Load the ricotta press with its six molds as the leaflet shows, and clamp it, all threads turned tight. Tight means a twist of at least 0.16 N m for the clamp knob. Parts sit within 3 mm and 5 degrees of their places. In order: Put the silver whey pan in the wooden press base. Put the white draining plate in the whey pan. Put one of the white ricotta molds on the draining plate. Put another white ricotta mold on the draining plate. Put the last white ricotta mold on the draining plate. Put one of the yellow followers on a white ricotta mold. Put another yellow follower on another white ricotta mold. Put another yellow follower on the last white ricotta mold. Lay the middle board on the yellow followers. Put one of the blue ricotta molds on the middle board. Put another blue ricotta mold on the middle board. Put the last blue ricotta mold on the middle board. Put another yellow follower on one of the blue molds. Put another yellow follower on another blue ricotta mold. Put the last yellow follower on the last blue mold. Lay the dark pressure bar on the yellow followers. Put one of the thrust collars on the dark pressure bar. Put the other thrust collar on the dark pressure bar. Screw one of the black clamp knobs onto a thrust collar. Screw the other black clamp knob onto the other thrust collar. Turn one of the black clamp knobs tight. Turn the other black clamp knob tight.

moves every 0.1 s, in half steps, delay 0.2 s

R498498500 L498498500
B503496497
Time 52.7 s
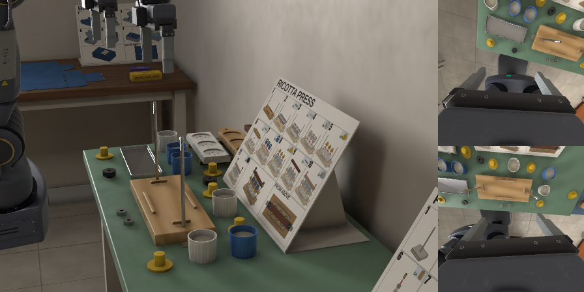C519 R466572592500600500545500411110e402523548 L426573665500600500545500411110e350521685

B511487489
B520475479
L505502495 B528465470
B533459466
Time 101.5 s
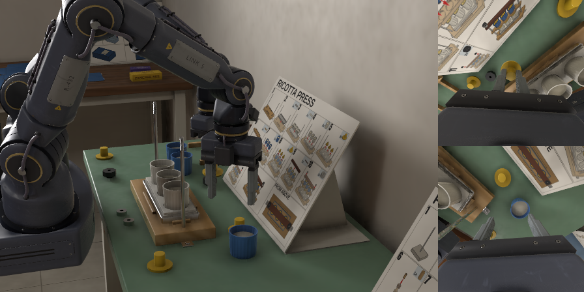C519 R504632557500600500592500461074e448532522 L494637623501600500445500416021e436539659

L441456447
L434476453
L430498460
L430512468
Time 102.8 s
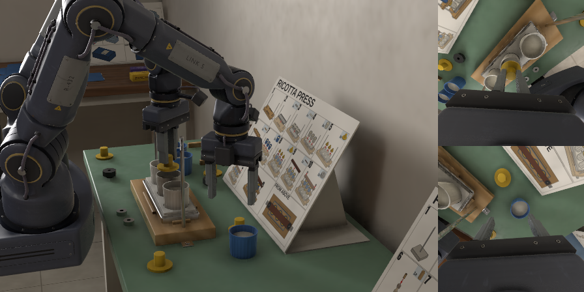C519 R504632557500600500592500461074e448532522 L469629604501600500445500416021e423529652

L499524502
L498520500
L498514500
L498508500
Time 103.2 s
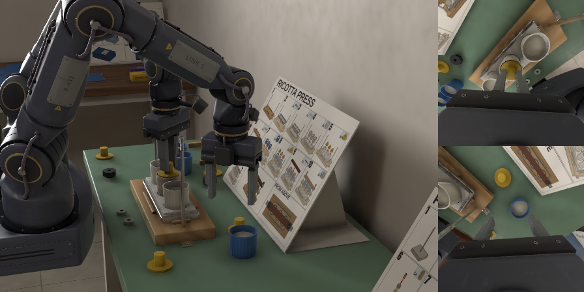C519 R504632557500600500592500461074e448532522 L469634604500600500445500416021e425530651

hold
hold
L498500500500500500518
hold
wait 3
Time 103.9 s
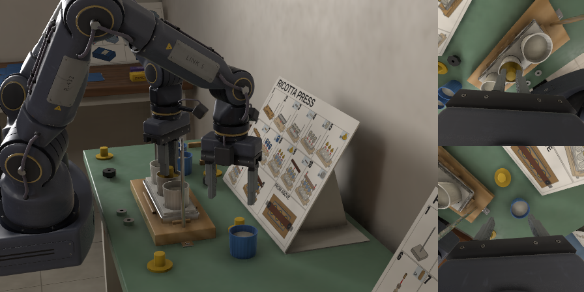C519 R504632557500600500592500461074e448532522 L469636604501600500445500416021e426531651

hold
hold
hold
hold
hold
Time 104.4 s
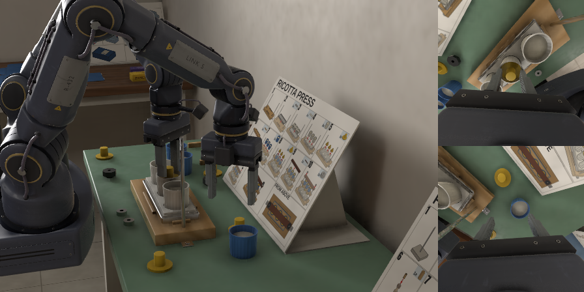C519 R504632557500600500592500461074e448532522 L469636604500600500445500416039e426531651

R500502508 L498490500
R502506522 L498476500
R507512542500500500461 L500464506
R512518561 L503462514
R513524573 L509470529
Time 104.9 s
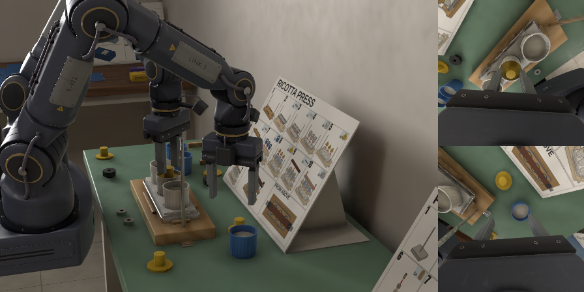C519 R505633560500600500592500460074e450532522 L469633604501600500445500416039e425530651

R513528575 L517480549
R511528559 L524492570500500500497
R506528538 L530502583
R500520516 L534512590
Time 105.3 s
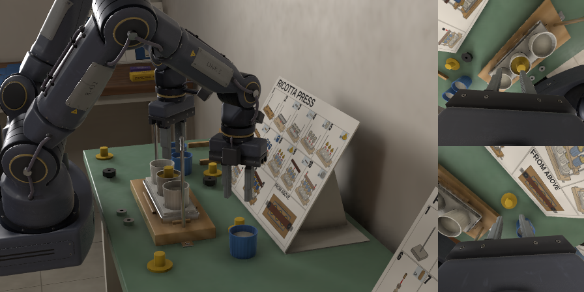C519 R508639575500600500592500461035e460537529 L473627612501600500445500416039e422529656

R500508506 L534518592
L534522592
R498498500 L534524592500500500500e515522542
L534526590
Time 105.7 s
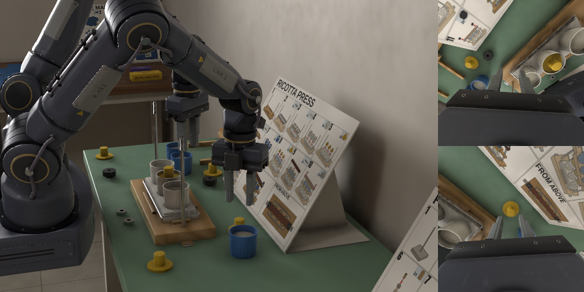C519 R509643579500600500592500460035e464539532 L480630631500600500445500416036e422530664

R498498500498500500500 L534528590
L532528585
L529528579
R498498499 L523528564
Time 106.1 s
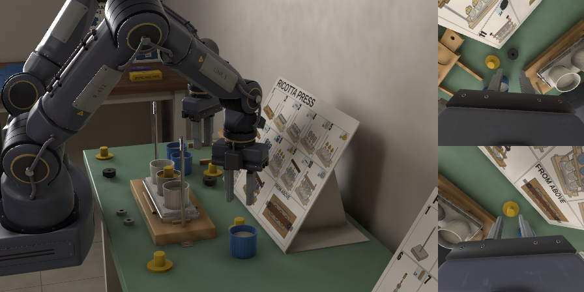C519 R509643579500600500592500461035e464539532 L488636651500600500445500416036e425535672

L515526542
L507518521
L502506508
hold
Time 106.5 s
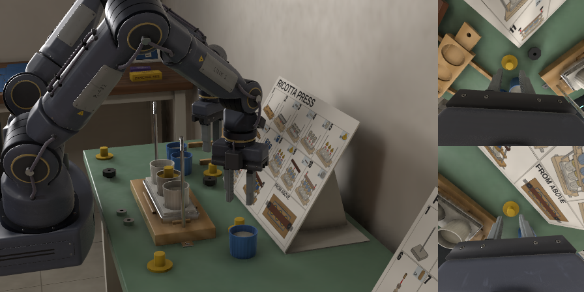C519 R509643579500600499592500460035e464539532 L493642663500600500445500416036e428540677

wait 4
R498500499
hold
hold
hold
R500512498
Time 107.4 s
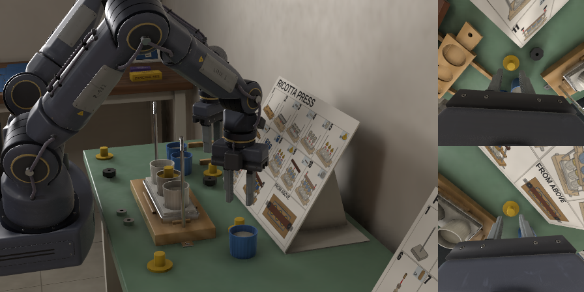C519 R509643578500600499592500460035e464539532 L493643663500600500445500416036e429540678

R500526500
R498542500
R498548500
R498542500e525522502
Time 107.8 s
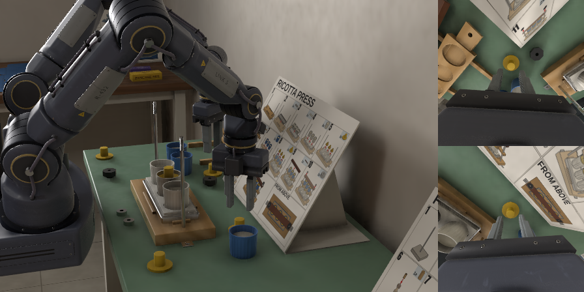C519 R509647579500600500592500460035e466540533 L493643663500600500445500416036e429540678

R498530500
R498516499
hold
hold
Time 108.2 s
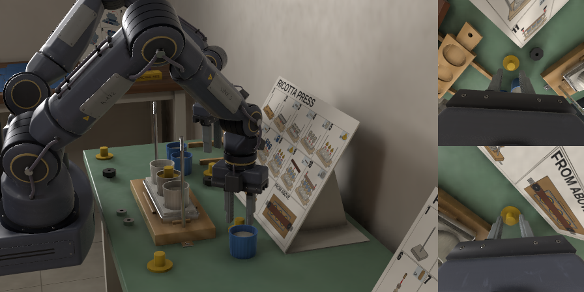C519 R509655578500600499592500461035e470545534 L493643663500600500445500416036e429540678

R498498500502500500475
hold
hold
hold
hold
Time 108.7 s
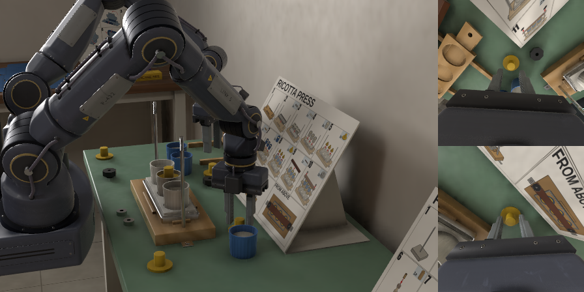C519 R509655578500600500592500461035e471545534 L493643663500600500445500416036e429540678

hold
hold
hold
hold
hold
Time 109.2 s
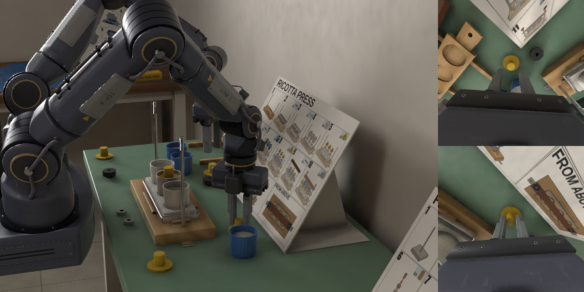C519 R509655578500600500592500461020e471545533 L493643663500600500445500416036e429540678

R498482500
R499464502
R497440511
R490424519
R476414529
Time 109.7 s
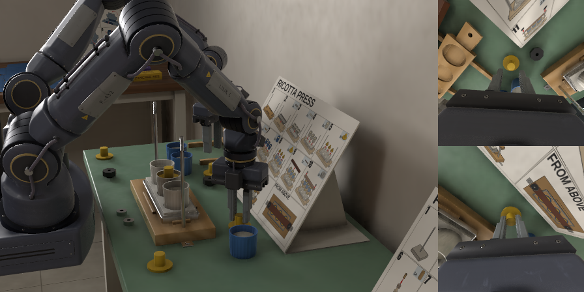C519 R509652579500600500592500460020e469543533 L493643663500600500445500416036e429540678

R460414535
R441426534
R429438529
R420456519
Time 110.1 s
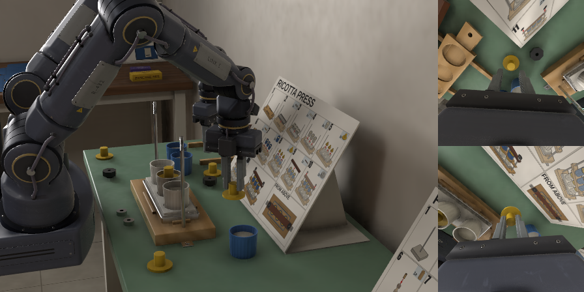C519 R504634584500600500592500461020e460536533 L493643663500600500445500416036e429540678

R416476509
R417498499
R423512491
R441518488
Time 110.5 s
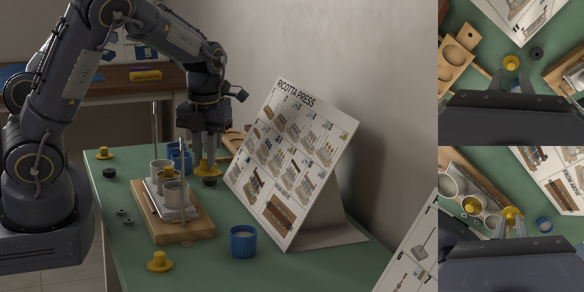C519 R488625589501600500592500461020e449529532 L493643663500600500445500416036e429540678

R458516490
R478510493
hold
hold
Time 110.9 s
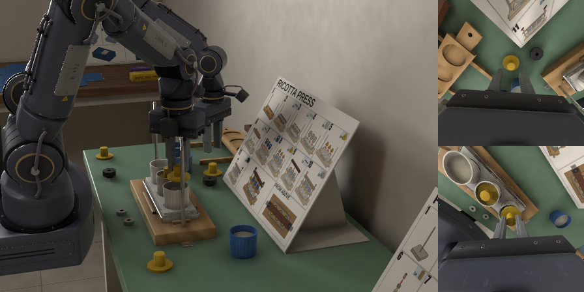C519 R475628587500600500592500461020e443526530 L493643663500600500445500416036e429540678

hold
R498508500 L498512500
R498518500 L498528500
R500524500 L498542499
